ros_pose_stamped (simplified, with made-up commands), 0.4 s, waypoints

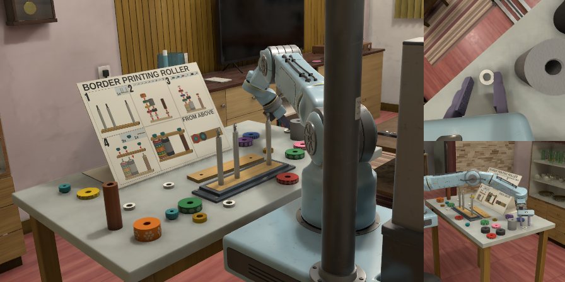R 585 -501 30, -29 -50 -82, -87 49 1, 38. Base. Camera -436 779 489, 71 -64 -30, -68 -73 -5
pose: {position: {x: 0.5848, y: -0.5010, z: 0.0304}, orientation: {x: 0.482, y: -0.822, z: 0.150, w: 0.263}}
gripper: {position: 0.0380}
base: {forward: 0.0000, left: 0.0000, turn_left: 0.000}

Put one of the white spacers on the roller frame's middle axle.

pose: {position: {x: 0.5822, y: -0.5049, z: 0.0173}, orientation: {x: 0.483, y: -0.821, z: 0.149, w: 0.264}}
base: {forward: 0.0000, left: 0.0009, turn_left: 0.000}
